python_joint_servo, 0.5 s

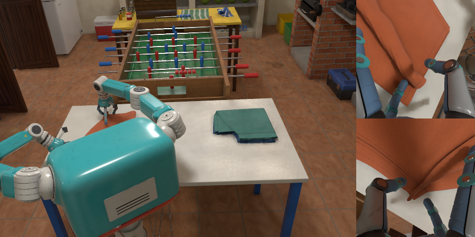R joints 87 24 -66 31 75 -81 -35, 686 -218 48, 18 -7 -98, 51 86 3, 46, tips 0 -29 123, 96 0 109, 0 30 123, -95 0 110. L joints 73 49 -70 97 -60 66 -69, 412 74 55, -34 -58 -74, -38 -63 67, 45, tips 0 29 123, 96 0 109, 0 -29 123, -96 0 109. Torso joints 359. Base. Camera -882 254 1055, 71 -42 -56, -54 -84 -5
right.servo_j([1.511, 0.421, -1.159, 0.542, 1.304, -1.413, -0.615])
right.gripper.move(0.046)
right.move_thumb(0.000, -0.029, 0.123)
right.move_index(0.096, 0.000, 0.109)
right.move_middle(0.000, 0.030, 0.123)
right.move_ring(-0.095, 0.000, 0.110)
left.servo_j([1.269, 0.862, -1.224, 1.700, -1.040, 1.144, -1.208])
left.gripper.move(0.045)
left.move_thumb(0.000, 0.029, 0.123)
left.move_index(0.096, 0.000, 0.109)
left.move_middle(0.000, -0.029, 0.123)
left.move_ring(-0.096, 0.000, 0.109)
torso.move(0.359)
base.move(0.000, 0.000, 0.000)

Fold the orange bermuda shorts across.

right.servo_j([1.512, 0.489, -1.159, 0.719, 1.275, -1.427, -0.504])
right.gripper.move(0.045)
right.move_index(0.096, 0.000, 0.108)
right.move_middle(0.000, 0.029, 0.123)
right.move_ring(-0.096, 0.000, 0.109)
left.servo_j([1.310, 0.900, -1.212, 1.694, -1.028, 1.203, -1.201])
left.gripper.move(0.046)
left.move_thumb(0.000, 0.030, 0.123)
left.move_index(0.096, 0.000, 0.108)
base.move(0.000, 0.000, 0.001)
